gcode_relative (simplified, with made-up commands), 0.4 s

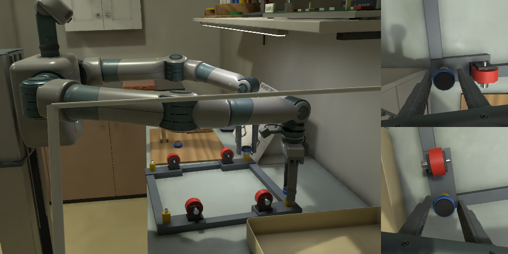R 797 -354 70, -1 0 -100, 21 98 0, 54. L 761 23 69, -1 0 -100, -99 -15 1, 54. Base. Camera 401 -1333 594, 10 95 -29, 99 -11 -3

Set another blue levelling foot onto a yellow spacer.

T1 G91 G1 X0.3 Y0.3 Z16.3 A0.2 B-0.2 C27.6 S54.0
T2 G91 G1 X-14.4 Y14.4 Z36.5 A0.1 B-0.1 C5.7 S53.8
